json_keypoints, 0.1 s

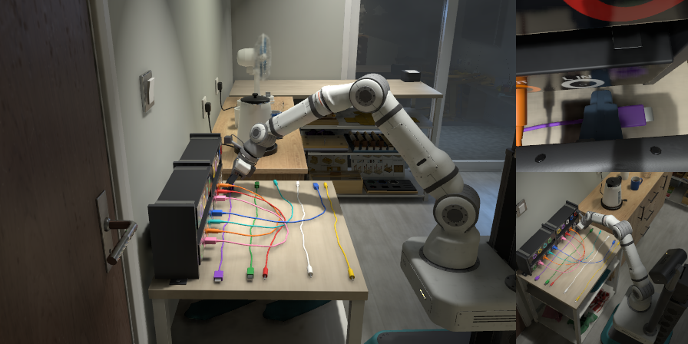R 718 -288 16, 57 -3 -82, -5 -100 0, 0. Base. Camera 637 1154 624, -2 -93 -36, -100 2 -1
{"arm": {"points": [650.4, -284.4, 114.4, 718.8, -277.8, 15.5, 717.9, -297.8, 15.6]}, "base": [0.0, 0.0, 0.000]}

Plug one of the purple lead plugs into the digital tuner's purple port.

{"arm": {"points": [634.7, -284.2, 113.9, 703.5, -277.2, 15.3, 702.5, -297.2, 15.2]}}
